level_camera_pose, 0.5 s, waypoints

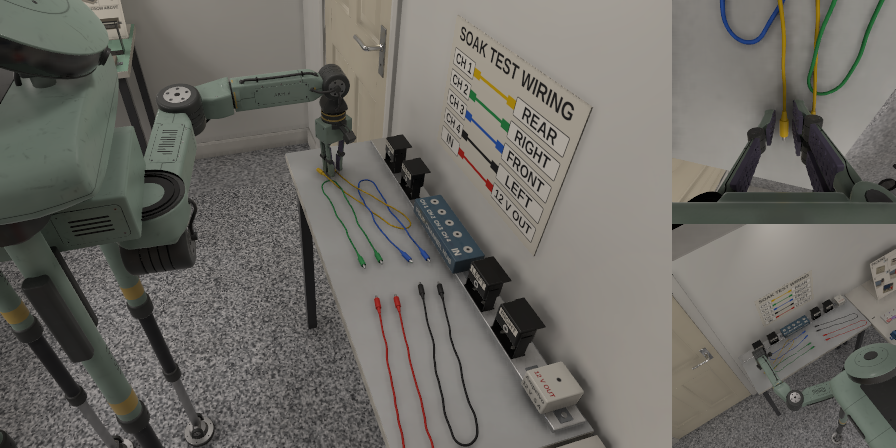R -10 737 1080, 0 100 1, -83 0 -56, 21. Base. Camera 756, 0 66 75, 100 1 0
R498684520500600501417500444021 B500500500

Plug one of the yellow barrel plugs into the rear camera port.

R498684520500600501417500444000
